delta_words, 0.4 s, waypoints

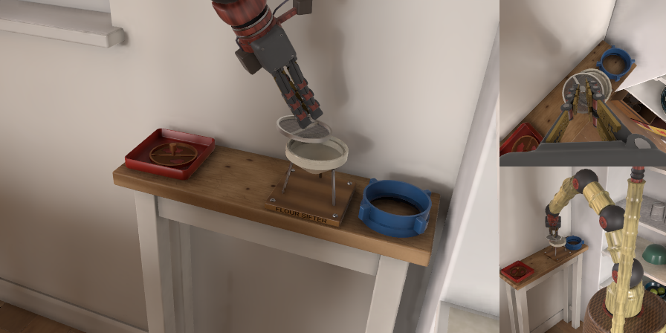R 105 365 822, 49 84 22, 39 1 -92, 13. Camera 538, 1 50 86, 100 -3 0

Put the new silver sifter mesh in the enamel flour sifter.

R right 21 down 10 near 16 tipnear 1 cw 2 tipleft 1 close 13
